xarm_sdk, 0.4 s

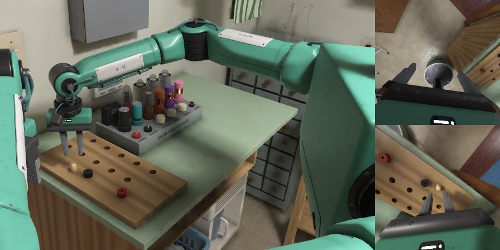R 709 -259 993, -1 0 -100, 96 29 -1, 26. L 622 136 1165, 0 0 -100, 0 -100 0, 110. Base. Camera 310 555 1572, 9 -87 -49, -99 -14 6
right.set_servo_cartesian([708.9, -258.5, 993.3, -179.7, 0.1, 106.9])
right.set_gripper_position(202)
left.set_servo_cartesian([622.5, 136.2, 1164.6, -180.0, 0.1, 0.0])
left.set_gripper_position(850)
base.move(0.0, 0.0, 0.0)

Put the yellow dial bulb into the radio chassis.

right.set_servo_cartesian([709.5, -254.1, 977.1, -179.9, 0.0, 106.9])
left.set_servo_cartesian([622.4, 135.9, 1164.7, -180.0, 0.0, 0.0])
